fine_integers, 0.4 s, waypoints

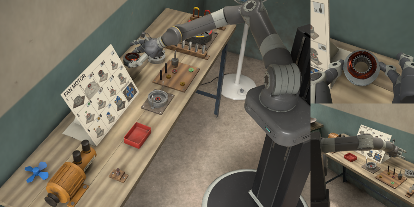R 390 -730 139, 67 -44 -59, -54 -84 1, 86, tips 0 -57 176, 30 97 175, 0 52 178, -30 98 175. Base. Camera 1038 910 1442, -31 -66 -68, -90 43 -1
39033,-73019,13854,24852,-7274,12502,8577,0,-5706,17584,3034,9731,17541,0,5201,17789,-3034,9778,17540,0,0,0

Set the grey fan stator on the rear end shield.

38391,-71390,15211,24913,-7042,12630,7106,0,-1709,16799,3034,9470,17659,0,-616,15799,-3034,9729,17563,-11,0,2
